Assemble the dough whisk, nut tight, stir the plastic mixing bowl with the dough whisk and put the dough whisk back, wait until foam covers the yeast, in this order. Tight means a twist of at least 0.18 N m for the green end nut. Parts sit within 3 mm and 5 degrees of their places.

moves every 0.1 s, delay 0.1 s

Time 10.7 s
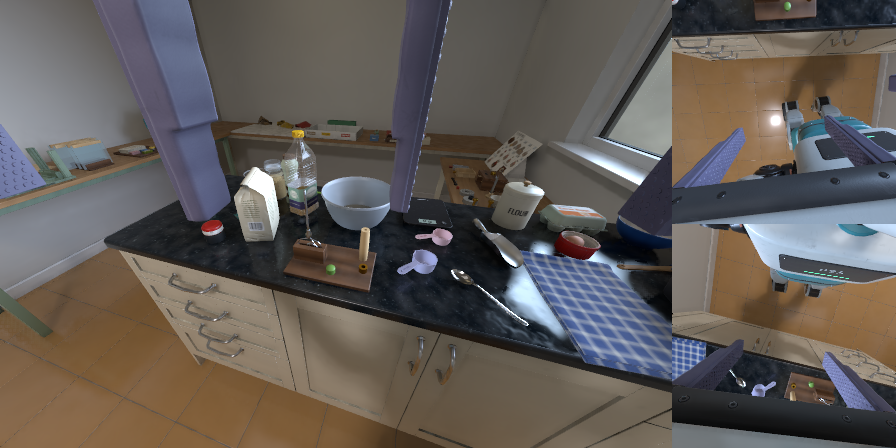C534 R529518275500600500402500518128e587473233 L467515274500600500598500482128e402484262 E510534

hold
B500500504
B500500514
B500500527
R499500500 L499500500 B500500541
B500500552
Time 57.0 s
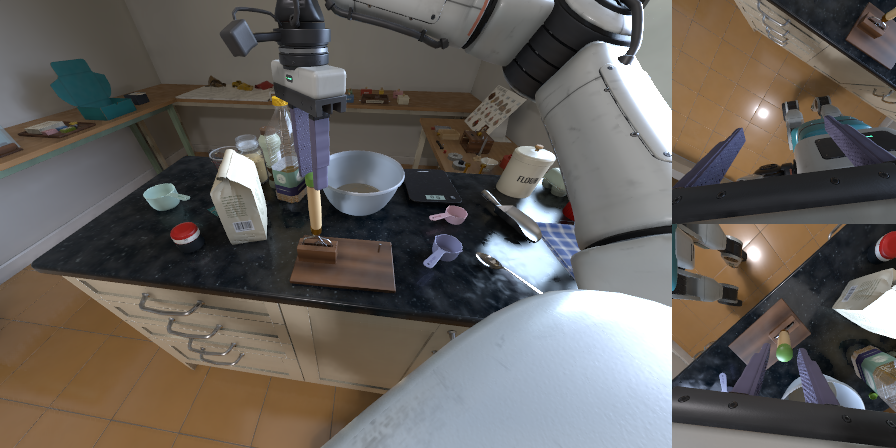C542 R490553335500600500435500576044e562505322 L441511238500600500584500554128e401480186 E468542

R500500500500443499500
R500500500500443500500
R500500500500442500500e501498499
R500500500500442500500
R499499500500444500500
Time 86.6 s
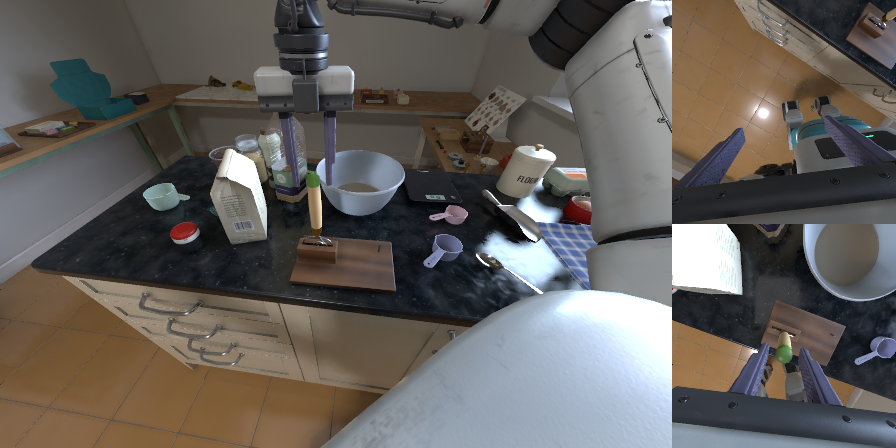C542 R490555335500600500600500509048e563496317 L441511238500600500584500554128e401480186 E468542

R500533500500510500500
R500535500500511500500
R500532500500509500500
R500524500500507500500
R500513500
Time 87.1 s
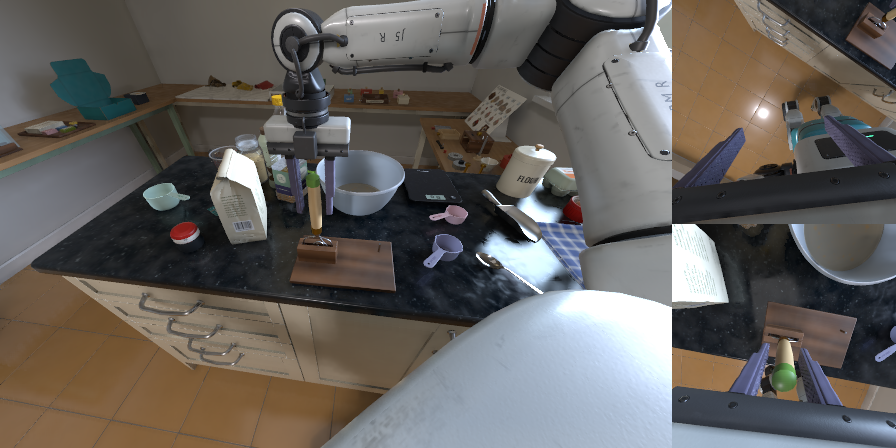C542 R490572335500600500600500492048e564501320 L441511238500600500584500554128e401480186 E468542

R500504500
hold
R500500500500500500460
R500500500500500500460
R500500500500500500460
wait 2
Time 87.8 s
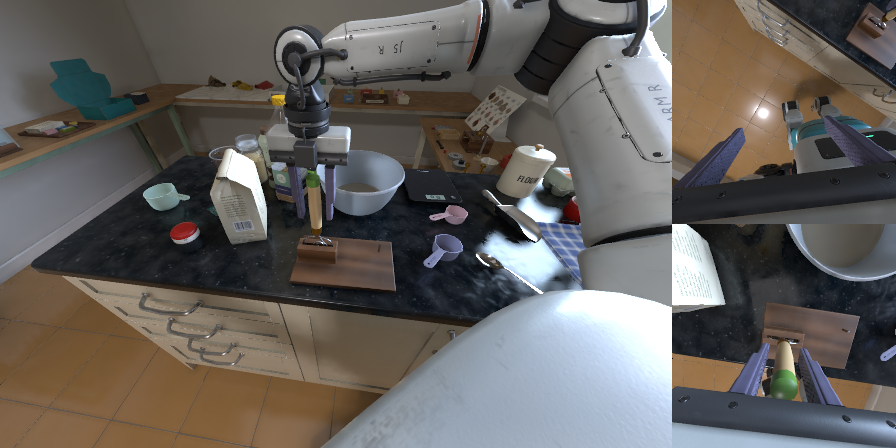C542 R490575335500600500599500490038e564502320 L441511238500600500584500554128e401480186 E468542

R500499500500500500473
hold
hold
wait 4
R500488500
R500475500
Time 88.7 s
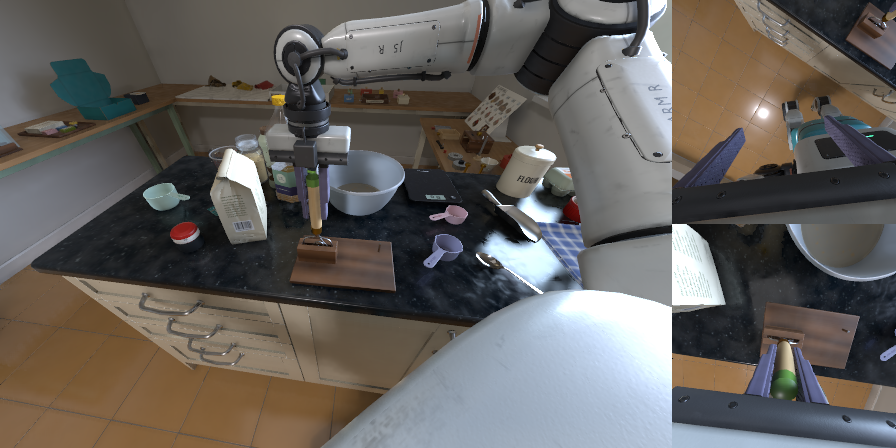C542 R491574335500600500599500490026e564502320 L441511238500600500584500554128e401480186 E468542

R500465500e499485493
R501462502e499484492
R507458510e501487492
R513457521500499500500
R517459530501497500500
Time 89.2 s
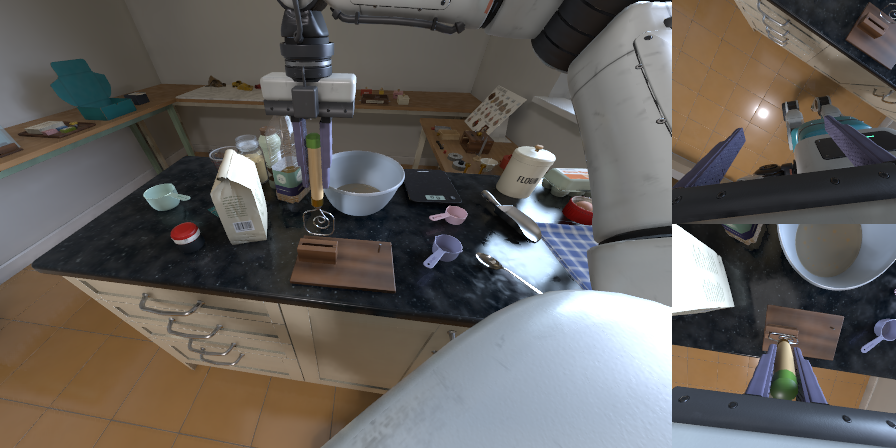C542 R493554338500600500599500490026e564496317 L441511238500600500584500554128e401480186 E468542

R520465536502495500500
R522475542504492500500
R522484546505489500500
R523493549506487499500
R523499551506486500500
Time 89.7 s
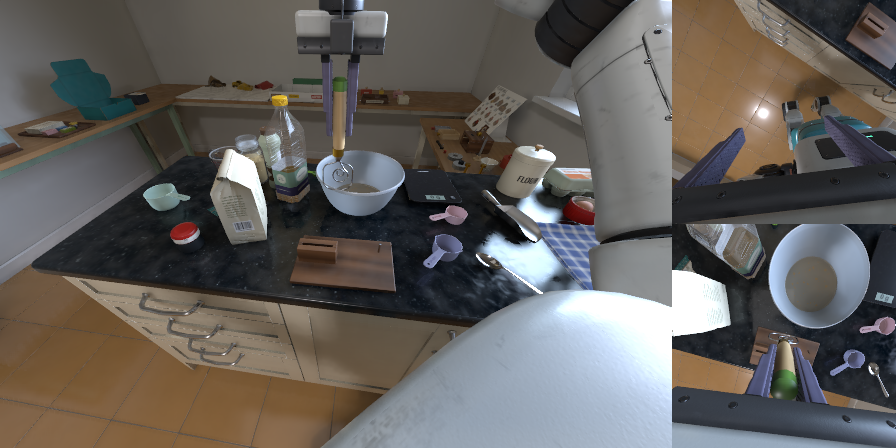C542 R504540360499600505600501505026e564495316 L441511238500600500584500554128e401480186 E468542

R522504551506487500500
R521508549506488500500
R519514545504491500500
R516518540503495500500
R512519533502498500500
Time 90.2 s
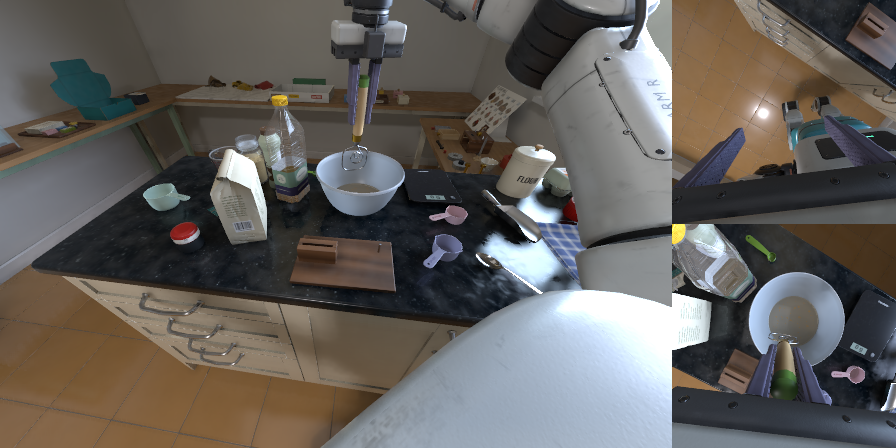C542 R515544385497599512597500525026e561501320 L441511238500600500584500554128e401480186 E468542

R509517525
R505510514
hold
hold
hold
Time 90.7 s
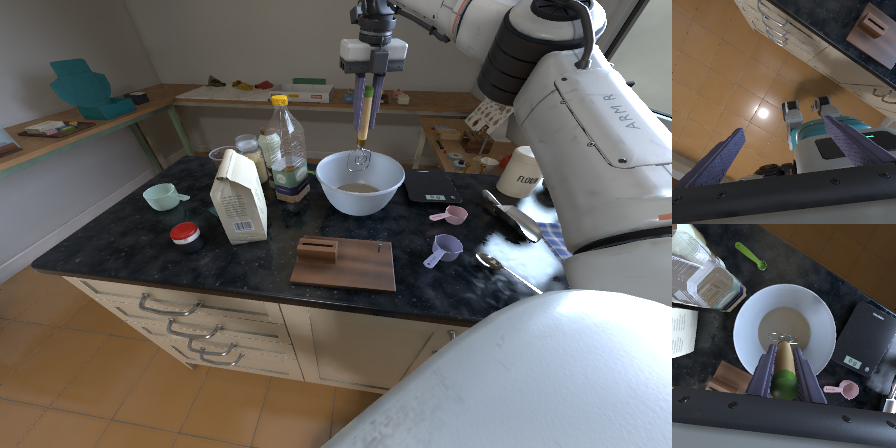C542 R518550394496599513597500526026e555505322 L441511238500600500584500554128e401480186 E468542

hold
R499514499
R498528497
R498538497e520510503
R497540497e517510502
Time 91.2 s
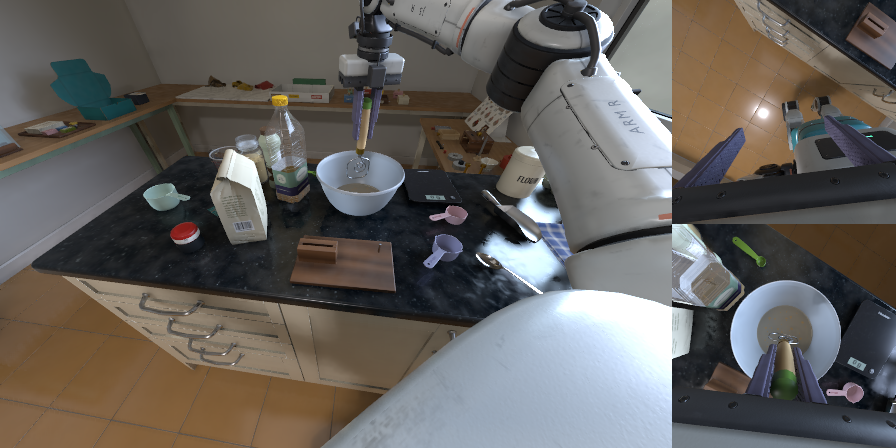C542 R518558393497599514597500526026e559507323 L441511238500600500584500554128e401480186 E468542

R496535496
R495527498
R493518507
R493511517
R501506522
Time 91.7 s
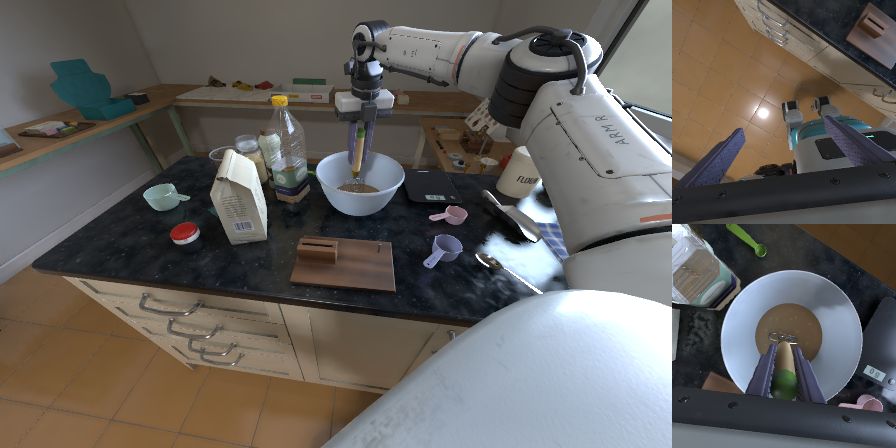C542 R515573395496599513597500526026e563513325 L441511238500600500584500554128e401480186 E468542

R513503521
R525500511
R532499499
R530499484
R520499472
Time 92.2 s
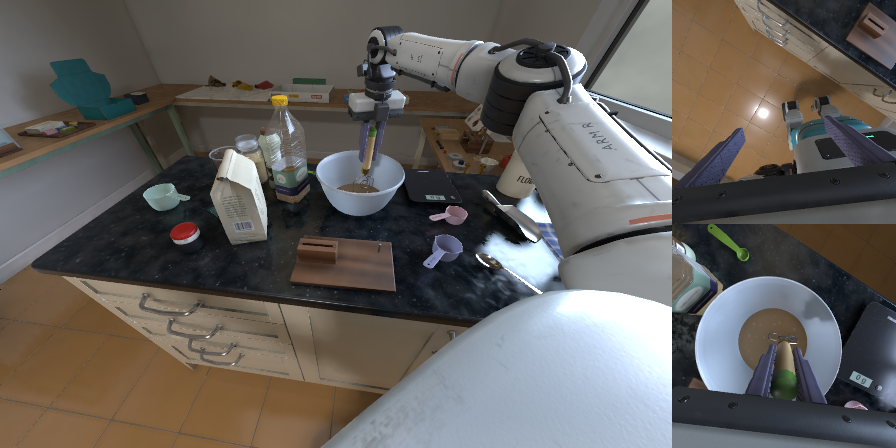C542 R526575400497599514597500526026e562516326 L441511238500600500584500554128e401480186 E468542

R503499465
R489499466
R475500475
R467500487
R465500503
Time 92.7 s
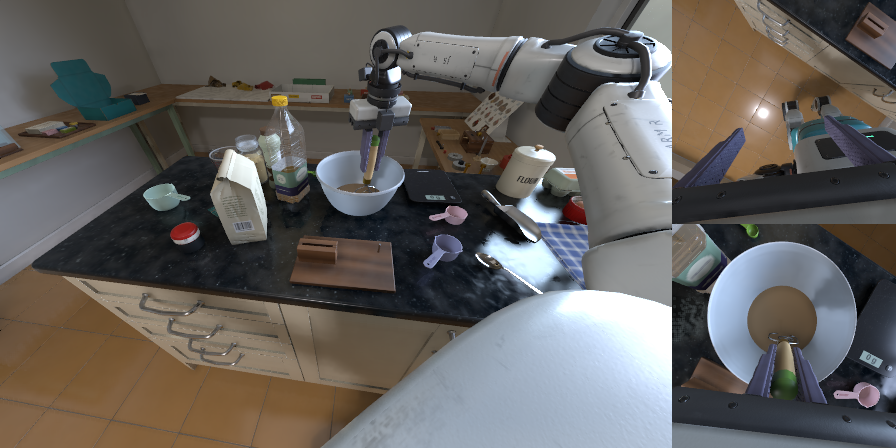C542 R522575385496599514597500526026e578513322 L441511238500600500584500554128e401480186 E468542

R470499517
R482500528
R495500535
R511499533
R524499525
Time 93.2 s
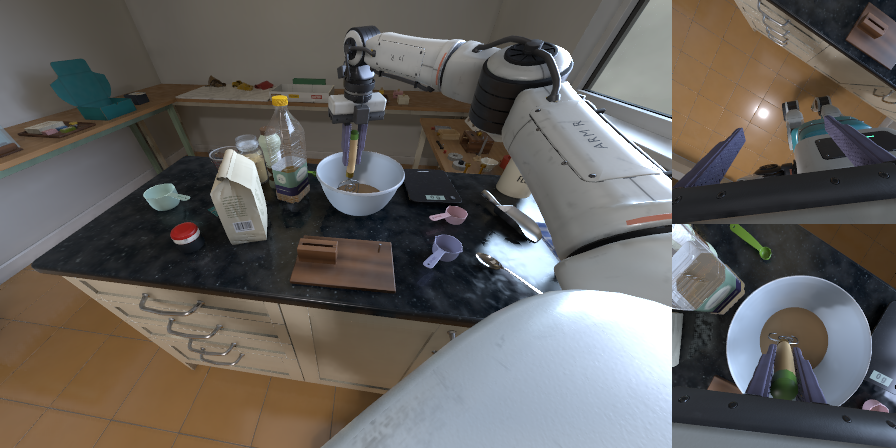C542 R513575398496599512597500526026e555516326 L441511238500600500584500554128e401480185 E468542

R533499512
R535499498
R530498483e549490491
R520499471
R504500465
